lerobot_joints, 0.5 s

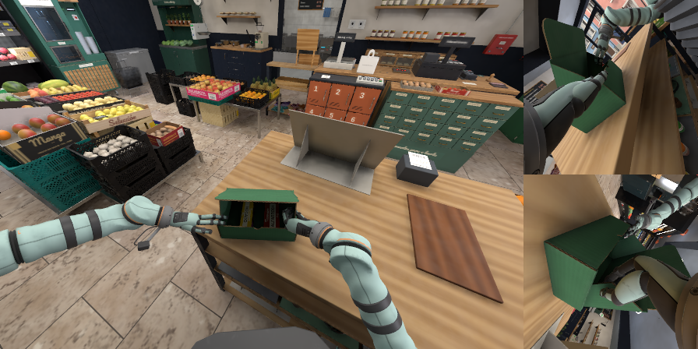R joints 1 14 -15 134 41 -63 -67, 439 -125 965, 92 -10 -38, 11 99 0, 0, tips 13 32 103, 19 42 104, 3 43 104. L joints 53 68 -72 98 -45 42 79, 432 162 891, 4 -39 -92, -9 92 -39, 25, tips 47 -87 63, 23 -121 80, 3 -129 85. Torso joints 282. Base. Camera 123 -5 1417, 74 -5 -67, -6 -100 1
{"right_j1.pos": 0.7, "right_j2.pos": 13.9, "right_j3.pos": -15.2, "right_j4.pos": 134.0, "right_j5.pos": 40.9, "right_j6.pos": -62.6, "right_j7.pos": -66.7, "right_grip.pos": 0, "right_thumb_x.pos": 13.2, "right_thumb_y.pos": 32.2, "right_thumb_z.pos": 103.4, "right_index_x.pos": 18.7, "right_index_y.pos": 42.4, "right_index_z.pos": 104.2, "right_middle_x.pos": 3.3, "right_middle_y.pos": 43.0, "right_middle_z.pos": 103.5, "left_j1.pos": 53.0, "left_j2.pos": 67.8, "left_j3.pos": -72.4, "left_j4.pos": 98.3, "left_j5.pos": -44.8, "left_j6.pos": 41.8, "left_j7.pos": 79.0, "left_grip.pos": 32, "left_thumb_x.pos": 47.0, "left_thumb_y.pos": -86.9, "left_thumb_z.pos": 62.5, "left_index_x.pos": 22.6, "left_index_y.pos": -121.1, "left_index_z.pos": 80.5, "left_middle_x.pos": 3.4, "left_middle_y.pos": -128.8, "left_middle_z.pos": 85.0, "t1.pos": 282.1, "forward.pos": 0.0, "left.pos": 0.0, "turn_left.pos": 0.0}

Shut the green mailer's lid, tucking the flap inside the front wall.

{"right_j1.pos": 0.4, "right_j2.pos": 23.4, "right_j3.pos": -14.3, "right_j4.pos": 137.3, "right_j5.pos": 53.8, "right_j6.pos": -61.4, "right_j7.pos": -68.5, "right_grip.pos": 13, "right_thumb_x.pos": 13.7, "right_thumb_y.pos": 24.5, "right_thumb_z.pos": 103.8, "right_index_x.pos": 18.4, "right_index_y.pos": 51.7, "right_index_z.pos": 105.2, "right_middle_x.pos": 3.4, "right_middle_y.pos": 52.2, "right_middle_z.pos": 104.5, "left_j1.pos": 52.7, "left_j2.pos": 67.1, "left_j3.pos": -72.4, "left_j4.pos": 97.4, "left_j5.pos": -44.9, "left_j6.pos": 42.0, "left_j7.pos": 78.4, "left_grip.pos": 31, "left_thumb_x.pos": 46.6, "left_thumb_y.pos": -87.1, "left_thumb_z.pos": 63.1, "left_index_x.pos": 22.0, "left_index_y.pos": -120.6, "left_index_z.pos": 81.4, "left_middle_x.pos": 3.5, "left_middle_y.pos": -129.7, "left_middle_z.pos": 85.0, "t1.pos": 281.9, "forward.pos": 0.0, "left.pos": -0.1, "turn_left.pos": 0.0}
